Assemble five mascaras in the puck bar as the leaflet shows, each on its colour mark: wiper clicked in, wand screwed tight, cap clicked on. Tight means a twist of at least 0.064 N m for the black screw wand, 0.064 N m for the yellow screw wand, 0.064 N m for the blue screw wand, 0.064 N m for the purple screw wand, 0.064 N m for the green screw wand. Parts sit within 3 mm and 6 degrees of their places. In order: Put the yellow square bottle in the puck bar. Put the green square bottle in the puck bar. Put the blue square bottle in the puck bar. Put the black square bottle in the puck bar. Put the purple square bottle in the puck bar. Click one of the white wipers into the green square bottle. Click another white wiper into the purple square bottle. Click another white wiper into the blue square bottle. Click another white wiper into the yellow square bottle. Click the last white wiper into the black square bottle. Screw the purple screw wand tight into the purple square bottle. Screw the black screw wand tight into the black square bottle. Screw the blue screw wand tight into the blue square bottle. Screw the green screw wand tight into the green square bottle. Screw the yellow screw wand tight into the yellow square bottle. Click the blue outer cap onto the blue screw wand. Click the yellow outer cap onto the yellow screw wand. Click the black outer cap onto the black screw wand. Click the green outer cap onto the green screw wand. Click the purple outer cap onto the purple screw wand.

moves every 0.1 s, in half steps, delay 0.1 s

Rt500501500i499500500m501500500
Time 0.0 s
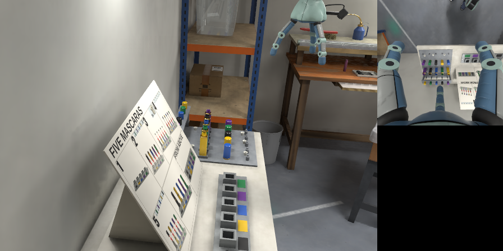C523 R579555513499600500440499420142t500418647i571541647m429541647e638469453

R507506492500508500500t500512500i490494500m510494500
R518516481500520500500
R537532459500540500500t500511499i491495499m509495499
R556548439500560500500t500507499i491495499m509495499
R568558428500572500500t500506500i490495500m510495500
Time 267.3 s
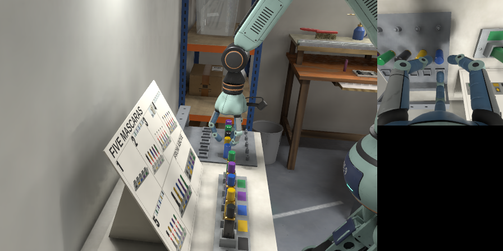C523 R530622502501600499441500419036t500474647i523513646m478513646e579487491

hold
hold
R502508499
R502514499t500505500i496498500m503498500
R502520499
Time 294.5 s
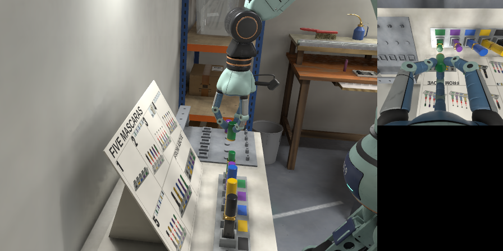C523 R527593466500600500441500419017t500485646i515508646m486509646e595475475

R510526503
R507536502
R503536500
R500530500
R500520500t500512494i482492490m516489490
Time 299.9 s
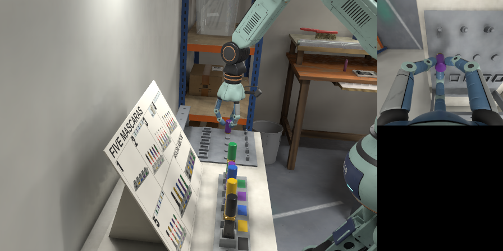C523 R536627550500600500441500419020t500483647i516509647m484509648e579497515

Rt500508496i490494495m511494494
R500500500t500512495i488493493m515492492
R502490499t500511495
R501476492i488494493m513492493
R497462467
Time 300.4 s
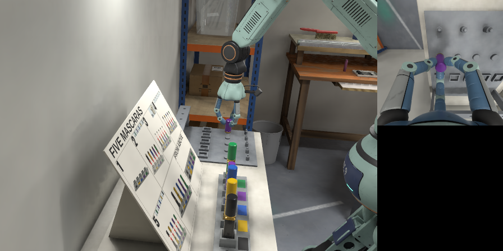C523 R536624549500600500441500419017t500484647i515509646m486508647e580495514

R492452438
R492446410499500498500
R490446395t500510495i487493493m514492492
R489448387t500512494i486492492m516491491
R489452387t500513493i484491491m517490490
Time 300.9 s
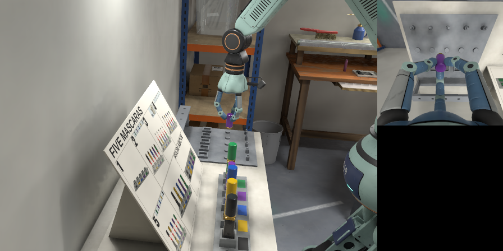C523 R533611526500600500441500419017t500485646i515509646m486508647e586484499

R489454385i483491490m518489489
R488456383t500513493
R488458383
R488458383
R489460380
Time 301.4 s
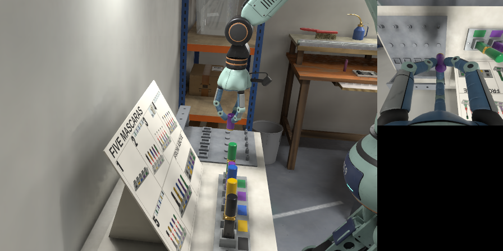C523 R530598491500600500441500419017t500485646i515509646m486508647e593477484

R487464381
R486468380
R487472379
R488480383
R488492396
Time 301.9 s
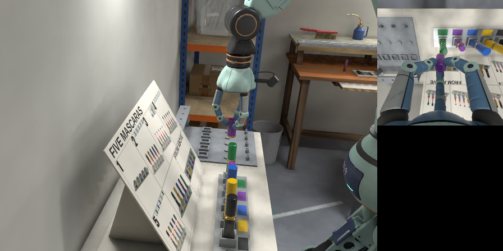C523 R527591462500600500441501419017t500485646i515509646m486508647e595475474

R490506425
R494516459
R497512482498500501500t500511495i486493493m515491491
R499504496t500509496i488494494m513492493
hold
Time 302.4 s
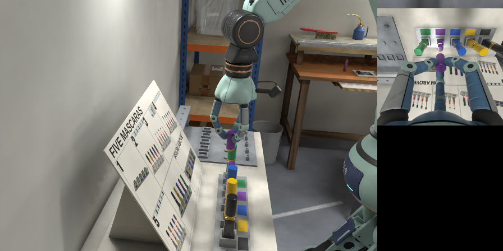C523 R526593451500600500441500419017t500485646i515509646m486508647e592477470

hold
R506514501
R510528500
R509536498
R504536499
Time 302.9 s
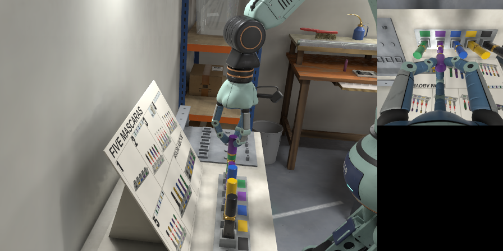C523 R527599451500600500441500419017t500484646i515509646m486508647e591478469

R500530500
R498520501
R500518500
R500520500
R500524500
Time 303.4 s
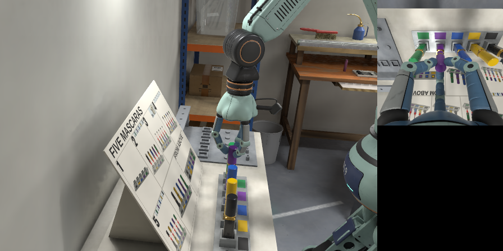C523 R527604451500600500441500419017t500484646i515509646m486508647e587481469

R501526502
R501522502
R500518500
R500514500
R502516499t500510495i487493493m515491491
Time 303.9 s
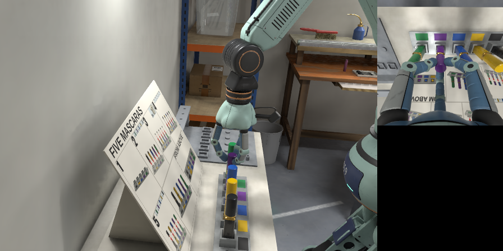C523 R527609451500600500441500419017t500485646i515509646m486508646e585482468

R500516500t500512494i485492492m517491490
Rt500513493i483491491m518490489
Ri484491491m518490490
Rt500513494
Rt500510496i488493494m514492493
R502508499t500503499i496498499m505497498
R502502499t500499500i501501500m499501500
R500502500t500497500i502502500m497502500
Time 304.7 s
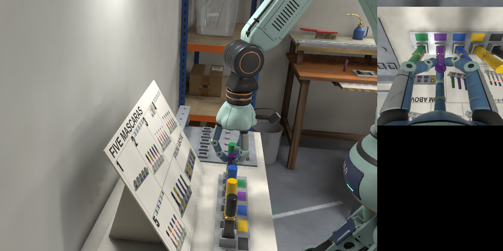C523 R527609451500600500441500419018t500484646i515509645m485508646e585482468

R500500500t500500499i500500499m500500499
R500488500t500498500i501501500m499501500
R503472498t500491500i508504500m492505500
R515450493t500480501i519511501m481511500
R533434487i515509501m484509500
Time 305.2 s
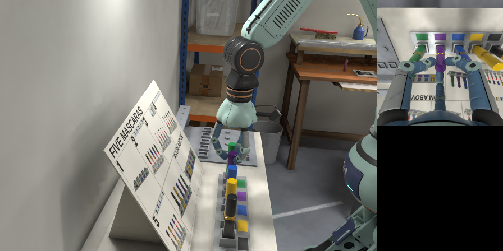C523 R528605451500600500441500419030t500477646i520512645m480511646e589480469

R550422479
R560420477m497502500
R559428475
R556442477
R542466483
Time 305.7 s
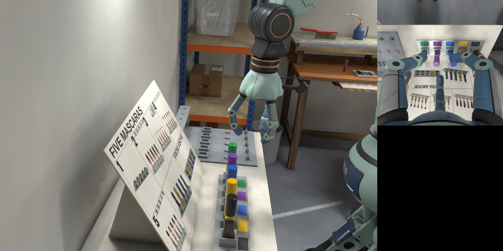C523 R542585445499600500441499419060t500462647i533519646m467519646e609469471

R527486489
R512498493
R503498498
hold
hold
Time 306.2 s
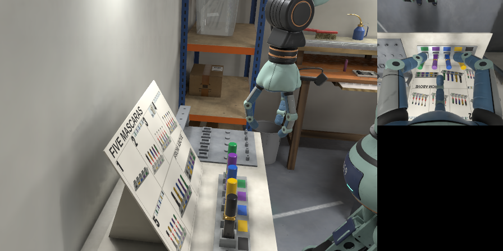C523 R547582443500600500441500419060t500462647i533519646m467519646e612468472

hold
hold
hold
hold
hold
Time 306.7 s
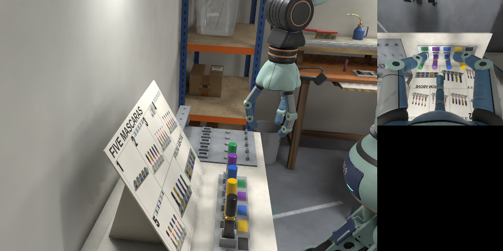C523 R547582443500600500441500419060t500462647i533519646m467519646e612468472

hold
hold
hold
hold
hold
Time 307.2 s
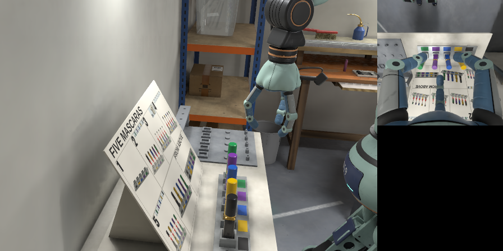C523 R547582443500600500441500419060t500462647i533519646m467519646e612468472

done
